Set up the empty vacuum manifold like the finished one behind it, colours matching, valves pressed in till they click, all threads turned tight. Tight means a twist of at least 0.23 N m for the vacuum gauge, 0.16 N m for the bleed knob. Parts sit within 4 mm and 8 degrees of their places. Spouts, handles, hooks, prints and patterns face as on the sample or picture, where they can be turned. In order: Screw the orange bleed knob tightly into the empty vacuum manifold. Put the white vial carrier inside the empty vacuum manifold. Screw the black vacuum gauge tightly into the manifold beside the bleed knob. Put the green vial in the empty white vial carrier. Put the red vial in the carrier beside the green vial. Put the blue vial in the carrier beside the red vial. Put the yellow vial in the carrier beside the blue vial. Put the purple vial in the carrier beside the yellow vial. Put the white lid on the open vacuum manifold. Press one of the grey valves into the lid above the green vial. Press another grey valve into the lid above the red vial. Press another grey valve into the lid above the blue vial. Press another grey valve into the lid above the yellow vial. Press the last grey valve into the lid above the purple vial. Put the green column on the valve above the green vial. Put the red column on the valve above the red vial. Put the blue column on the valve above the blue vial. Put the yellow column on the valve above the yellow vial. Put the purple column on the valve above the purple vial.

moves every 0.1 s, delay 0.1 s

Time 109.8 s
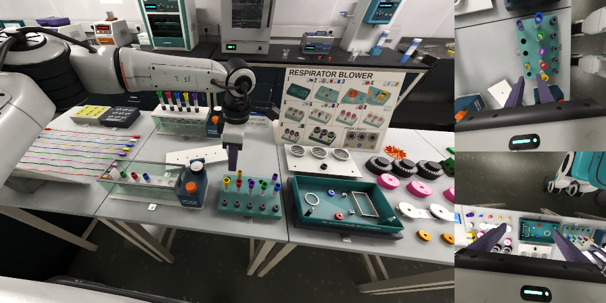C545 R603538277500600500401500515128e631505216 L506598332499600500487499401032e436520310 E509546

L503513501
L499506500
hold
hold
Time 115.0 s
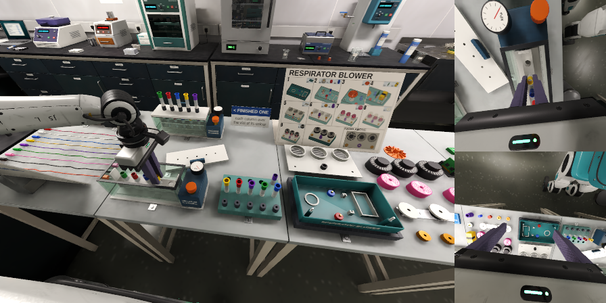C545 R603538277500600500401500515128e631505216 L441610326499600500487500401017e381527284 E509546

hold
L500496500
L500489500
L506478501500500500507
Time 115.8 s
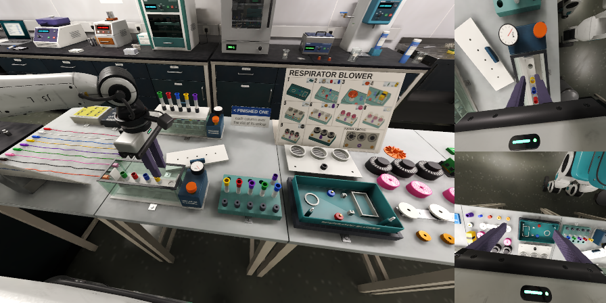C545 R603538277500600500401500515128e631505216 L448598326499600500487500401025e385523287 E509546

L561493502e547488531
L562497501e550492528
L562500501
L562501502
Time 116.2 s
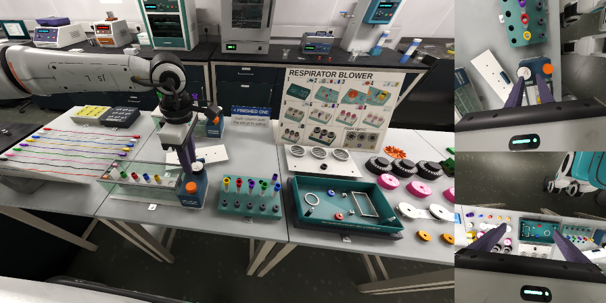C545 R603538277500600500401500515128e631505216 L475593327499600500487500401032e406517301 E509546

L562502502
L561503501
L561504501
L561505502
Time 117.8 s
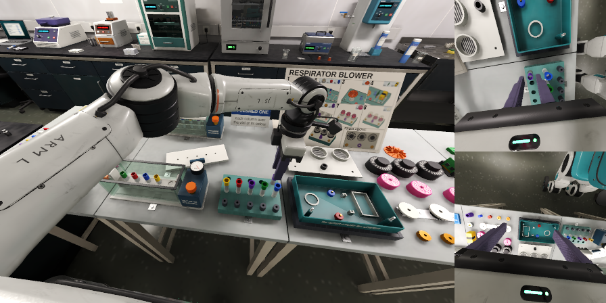C545 R603538277500600500401500515128e631505216 L540604329499600500487500401032e470528305 E509546

L499519500
L500517500500500500481
L500510500
hold
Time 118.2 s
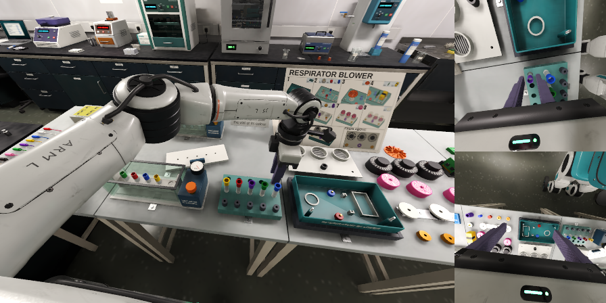C545 R603538277500600500401500515128e631505216 L539612329499600500487500401032e470532305 E509546

L500500500
hold
hold
L500499500
L500492500
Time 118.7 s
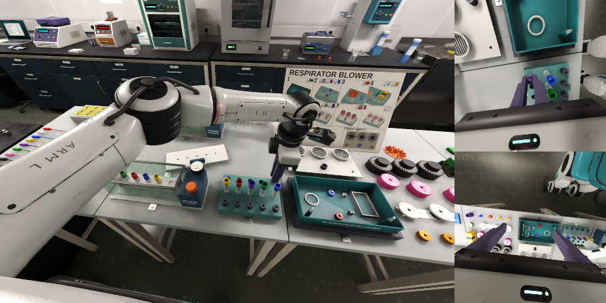C545 R603538277500600500401500515128e631505216 L539612329499600500487500401015e470532305 E509546

L499482500
L493468500e489479502
L483458499e480470504
L466459499e463471508
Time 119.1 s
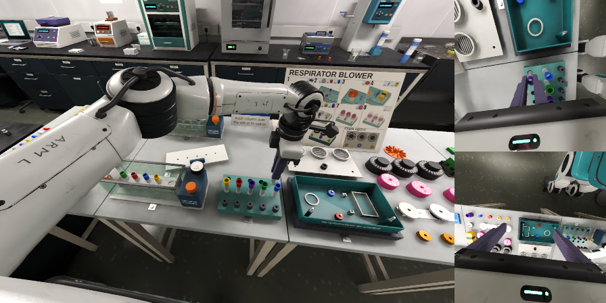C545 R603538277500600500401500515128e631505216 L538604329499600500487500401016e468527305 E509546

L452467498
L444474498
L440479498
L439482497
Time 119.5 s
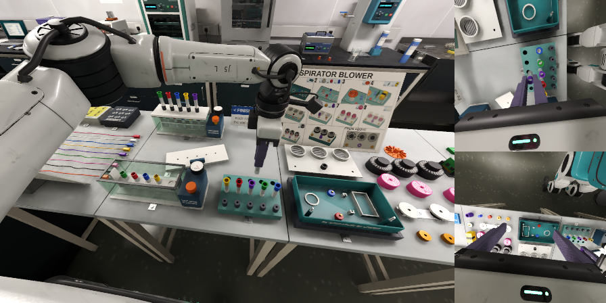C545 R603538277500600500401500515128e631505216 L520589329500600501487501401015e447516308 E509546

L438485497
L437487497
L437489498e443495483
L437493498
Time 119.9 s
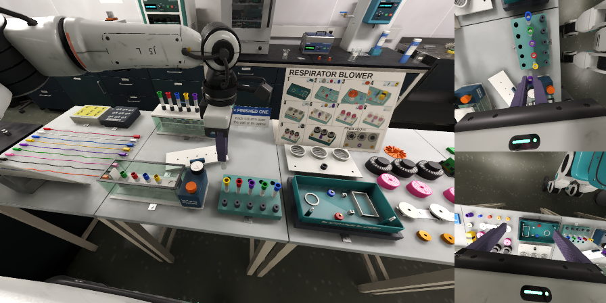C545 R603538277500600500401500515128e631505216 L493582327500600501487501401015e420512305 E509546

L437498497
L438507497
L442517498
L455532498
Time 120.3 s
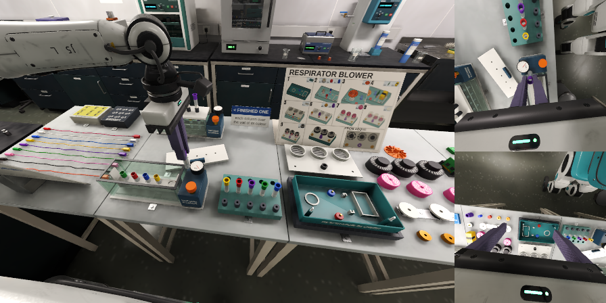C545 R603538277500600500401500515128e631505216 L465581326500600501487501401015e397514295 E509546

L470541499e478517486
L485535500e490511494
L496523500
L500511500
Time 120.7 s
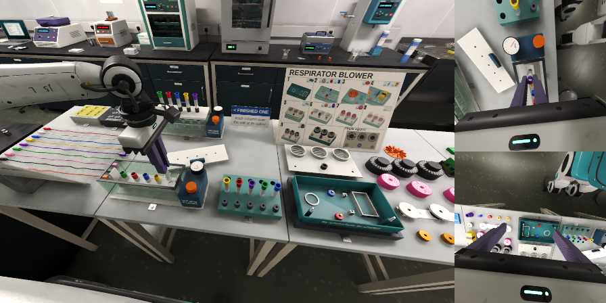C545 R603538277500600500401500515128e631505216 L451596325500600500487500401015e386522288 E509546

hold
hold
L500503500
L500507501
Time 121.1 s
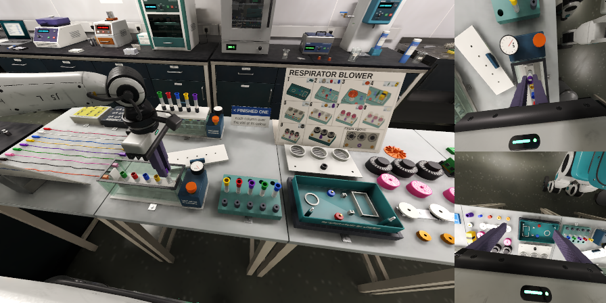C545 R603538277500600500401500515128e631505216 L451599325499600500487500401015e386523288 E509546

L500510500
L500513500
L500518500
L500521500
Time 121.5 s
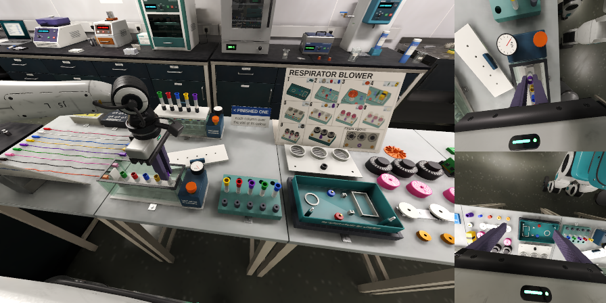C545 R603538277500600500401500515128e631505216 L451604325499600500487500401015e386525289 E509546

L500517500
L500510500
L500504500
hold
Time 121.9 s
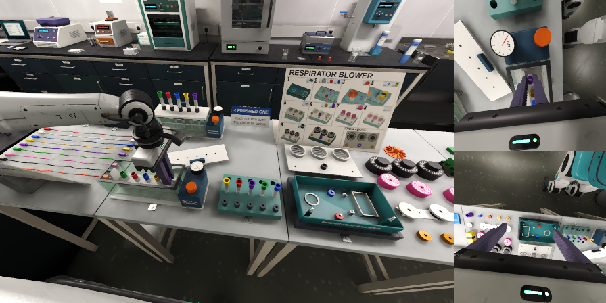C545 R603538277500600500401500515128e631505216 L451610325499600500487500401015e387527290 E509546

hold
L500500500500500500510
hold
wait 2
L500496500
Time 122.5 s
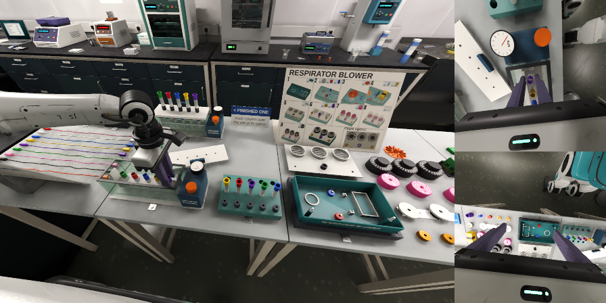C545 R603538277500600500401500515128e631505216 L451610325499600500487500401025e387527290 E509546

L500488500
L501475502500498500515
L503460505500494500500e502483499
L510460517500491500500e512481507
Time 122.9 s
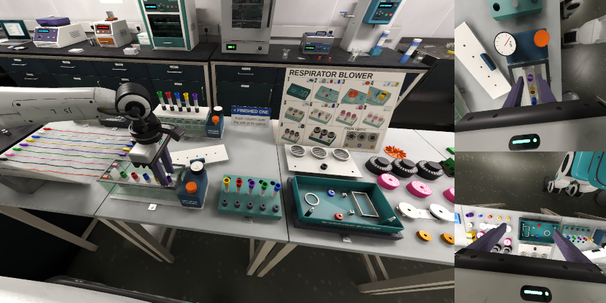C545 R603538277500600500401500515128e631505216 L451604325499600500488500401040e387526289 E509546

L521477534500489500500e529487521
L528499546500488500500
L530518548500488500500
L527531544500489500500
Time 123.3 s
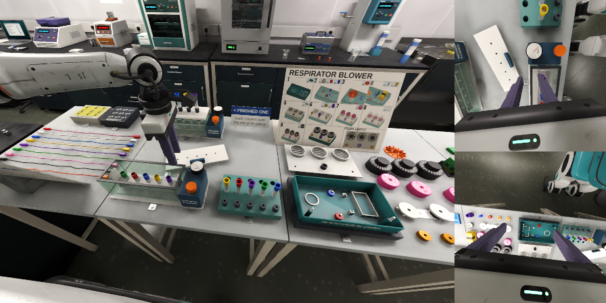C545 R603538277500600500401500515128e631505216 L459594338499600500504500400040e397520297 E509546

L523537538501489500500
L516535527502491500500
L508528513502495500500
L502518504
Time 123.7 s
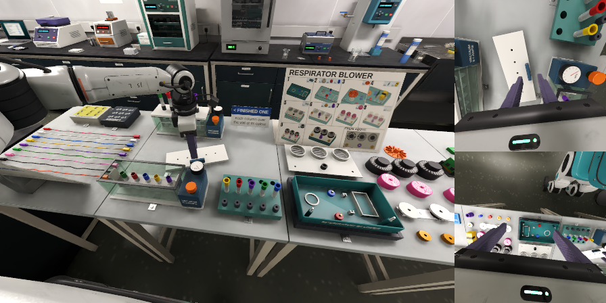C545 R603538277500600500401500515128e631505216 L469608354499600499520499402040e414527306 E509546

hold
hold
hold
L500505500
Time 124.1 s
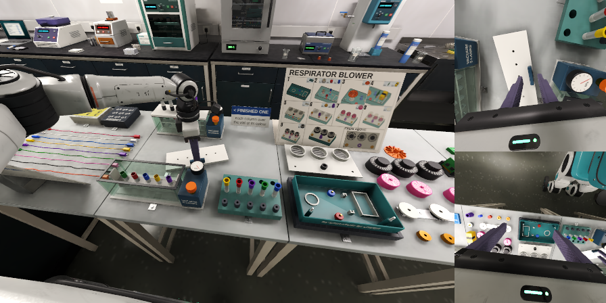C545 R603538277500600500401500515128e631505216 L469612356499600500522500402040e415530307 E509546

L500510500500499500500
L499516500
L499520500
L499518499500499500500
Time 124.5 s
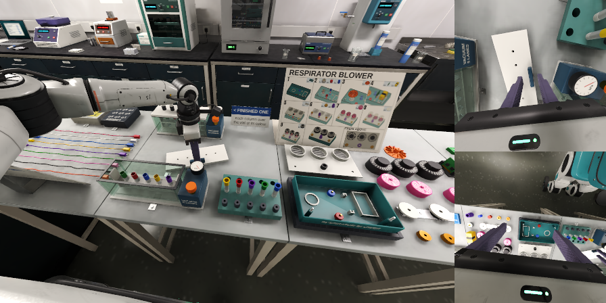C545 R603538277500600500401500515128e631505216 L469616356499600500523500403040e415532307 E509546

L500512500500499500468
L500506500
L500502500
hold
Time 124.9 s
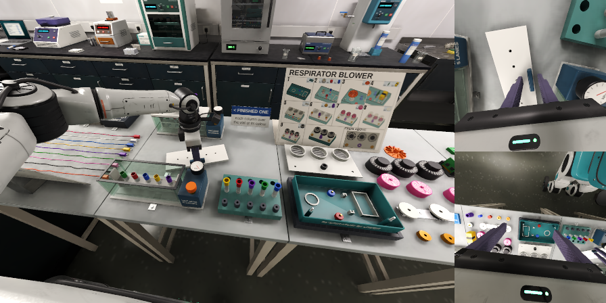C545 R603538277500600500401500515128e631505216 L469622355499600500523500403039e416534307 E509546

hold
L500500500500500500495
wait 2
L500498500
L500492500
L500482500
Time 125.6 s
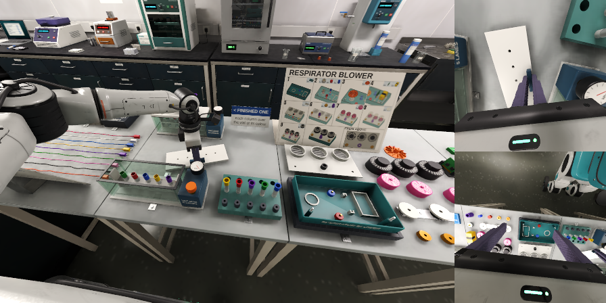C545 R603538277500600500401500515128e631505216 L469622355499600500523500403012e415534307 E509546

L500464500e496481498
L498450499501499500500e493474496
L496444499501493500500e493472495
L494446498500485500500e492474493
